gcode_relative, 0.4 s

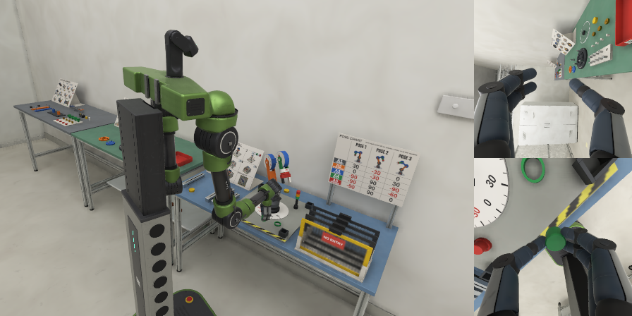R 520 -63 878, -2 -1 -100, -39 -92 2, 19, tips 0 -17 144, 12 19 146, -12 19 146. L 180 660 1176, 22 97 -7, -2 -7 -100, 49, tips 0 34 146, 12 -33 146, -12 -32 146. Base. Camera -444 -1028 1842, 56 72 -41, 81 -59 6

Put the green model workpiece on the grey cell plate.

T1 G91 G1 X73.5 Y-13.1 Z-25.3 A0.1 B0.2 C-3.1 S4.5
T1 M100 (index) 0.0 -0.1 -1.0
T1 M100 (middle) 0.0 -1.2 -0.1
T2 G91 G1 X0.7 Y0.2 Z-0.2 A0.0 B0.0 C0.0 S49.2
